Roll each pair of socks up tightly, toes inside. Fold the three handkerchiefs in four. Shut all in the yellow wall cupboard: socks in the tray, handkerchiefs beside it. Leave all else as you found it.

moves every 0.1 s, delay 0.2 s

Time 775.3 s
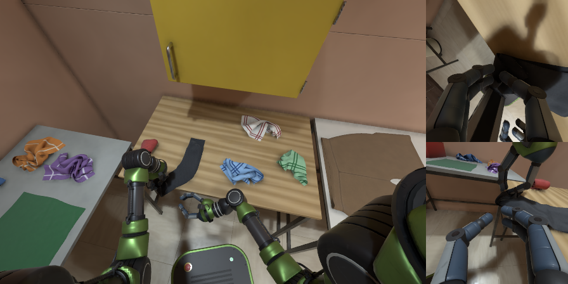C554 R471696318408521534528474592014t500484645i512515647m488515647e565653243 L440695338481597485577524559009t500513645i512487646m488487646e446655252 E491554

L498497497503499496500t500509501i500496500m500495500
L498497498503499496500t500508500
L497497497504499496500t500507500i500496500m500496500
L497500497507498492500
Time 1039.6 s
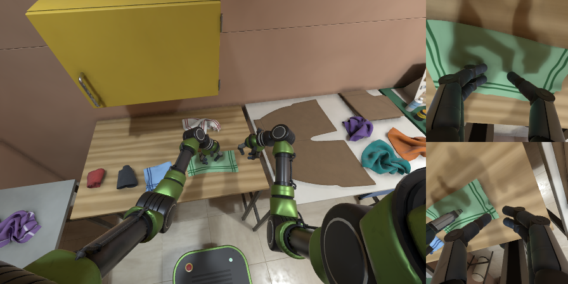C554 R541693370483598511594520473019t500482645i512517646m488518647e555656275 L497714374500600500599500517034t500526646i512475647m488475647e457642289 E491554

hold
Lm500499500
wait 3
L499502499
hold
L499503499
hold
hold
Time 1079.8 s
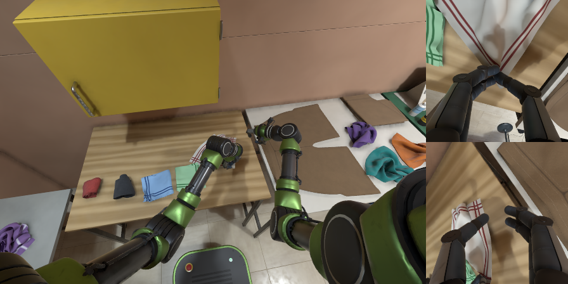C554 R552690391484590542588532466027t500477645i512521646m488521647e558652278 L520695355500600507590497544000t500504643i512496644m488493646e462648268 E491554

R500499495 L494481478503499501500
R500499496 L493483480503499501500
R499499496499499499500 L491486483503499500500
R497499496498498499500 L490487484
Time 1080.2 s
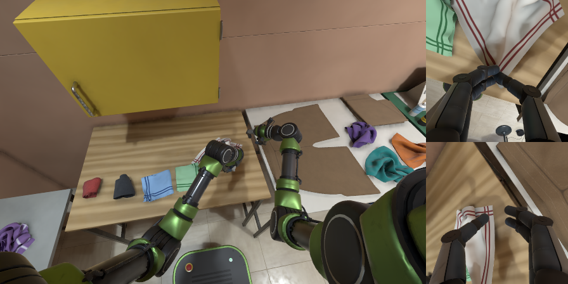C554 R552690390484590539589530467027t500477645i512521646m488521647e558652278 L519688348499599512589495545000t500503643i512496644m488493646e459651261 E491554

R493500496 L487488486502500500500i500505498
R491500496498498499500 L484489487502500500500
R489501496 L482491489
R488501496499499499500 L481492490502500500500
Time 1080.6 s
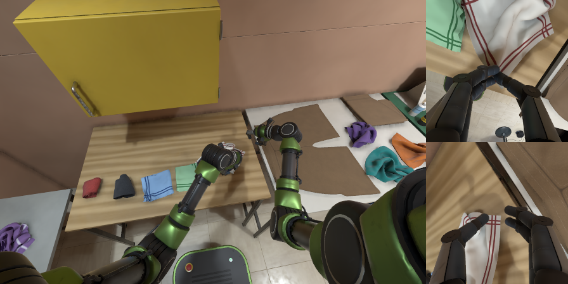C554 R552690389484591538590529468027t500477645i512521646m488521647e558652278 L516684343499599515589494546000t500503643i512496644m488493646e456653256 E491554

R488502496499499500500 L481493491
R489501497499499500500 L482495492
R492501497499499500500 L487497494
hold
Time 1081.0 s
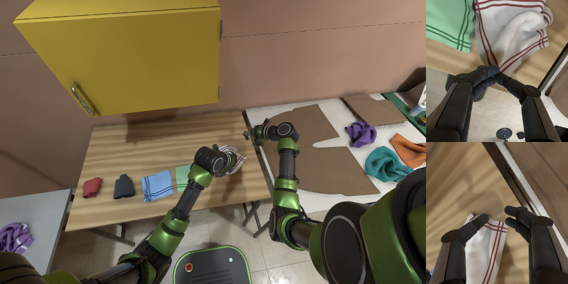C554 R548691388484592536591528468027t500477645i512521646m488521647e557652278 L510681340499599517589493546000t500503643i512496644m488493646e453654252 E491554

L497499498500500501500
L499499499
hold
hold
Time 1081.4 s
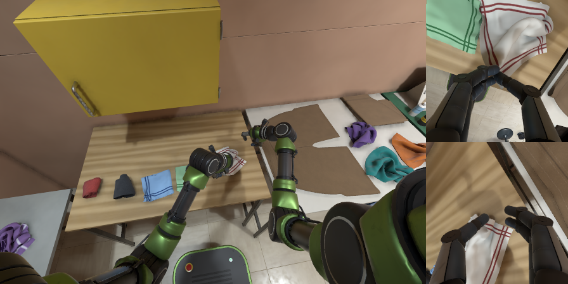C554 R547691388484592535591528469027t500477645i512521646m488521647e556653278 L507681339499599517589493546000t500503643i512496644m488493646e452655250 E491554

hold
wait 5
R497499497498502499500
R495500494495505499500
R493502492493507498500
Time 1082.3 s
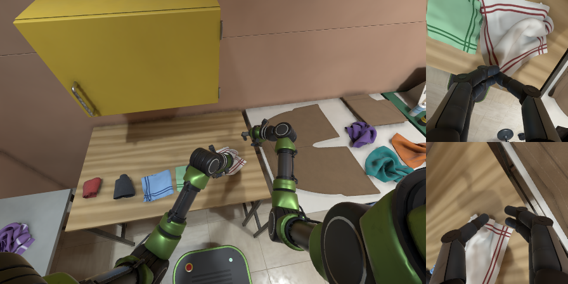C554 R546691388484592535591528469027t500477645i512521646m488521647e556653278 L507680339498599517589494546000t500503643i512496644m488493646e452655250 E491554

R492504490492509498500
R491505489491510498500
R491507488490511497500 L499500499
R490509487489511497500
